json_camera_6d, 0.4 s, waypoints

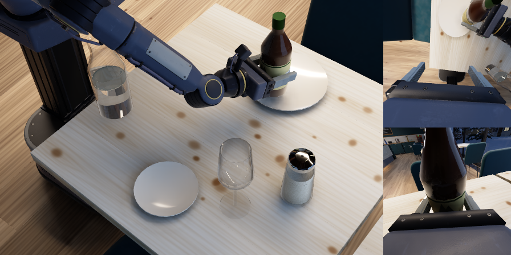R 205 -142 1314, 80 -29 52, 57 62 -54, 69. L 112 -392 1259, 6 63 78, -61 64 -47, 110. Camera 1783, -6 -63 -78
{"right": {"position": [0.205, -0.142, 1.314], "rotation": [0.162, -0.733, -0.661, 0.571, 0.616, -0.543], "gripper": 0.069}, "left": {"position": [0.112, -0.392, 1.259], "rotation": [0.794, 0.444, -0.416, -0.606, 0.639, -0.474], "gripper": 0.110}}

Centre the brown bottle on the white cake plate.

{"right": {"position": [0.239, -0.165, 1.343], "rotation": [0.141, -0.748, -0.648, 0.664, 0.557, -0.499], "gripper": 0.059}, "left": {"position": [0.112, -0.392, 1.259], "rotation": [0.794, 0.443, -0.417, -0.606, 0.639, -0.474], "gripper": 0.110}}
